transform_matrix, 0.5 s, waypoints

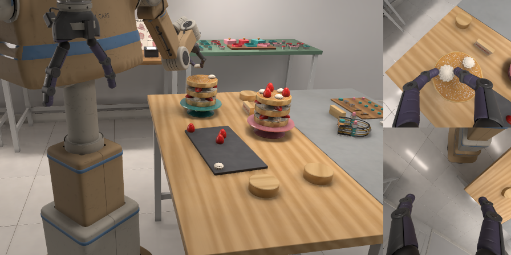R 365 -248 1301, 0 0 -100, 0 100 0, 126, tips 0 -74 146, 0 74 147. L -98 758 1093, -1 56 -83, 100 3 1, 29, tips 0 21 146, 0 -24 147. Base. Camera 941 -661 1522, -55 73 -40, 79 61 3
right matrix: -1.000 0.000 -0.001 0.365 0.000 1.000 -0.002 -0.248 0.001 -0.002 -1.000 1.301; gripper: 0.126; thumb: 0.000 -0.074 0.146; index: 0.000 0.074 0.147
left matrix: -0.032 0.999 -0.007 -0.098 0.825 0.031 0.564 0.758 0.564 0.013 -0.826 1.093; gripper: 0.029; thumb: 0.000 0.021 0.146; index: 0.000 -0.024 0.147
base: 0.000 0.000 0.000

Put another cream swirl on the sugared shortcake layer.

right matrix: -1.000 0.000 -0.003 0.366 0.000 1.000 -0.002 -0.249 0.003 -0.002 -1.000 1.301
left matrix: -0.047 0.998 -0.033 -0.114 0.825 0.057 0.562 0.763 0.563 -0.001 -0.826 1.046; gripper: 0.014; thumb: 0.000 0.018 0.145; index: 0.000 -0.019 0.145
